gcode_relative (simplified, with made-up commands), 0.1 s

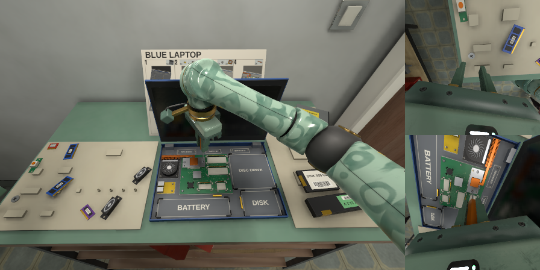R 483 -5 106, 0 -1 -100, 88 48 0, 16. L 364 531 82, 0 0 -100, -30 -95 0, 32. Base. Head -1 47. Camera 151 -1 508, 68 -1 -74, -1 -100 0

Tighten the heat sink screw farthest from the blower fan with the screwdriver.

T1 G91 G1 X-0.3 Y-0.3 Z-3.1 A0.1 B0.0 C-1.2 S13.0
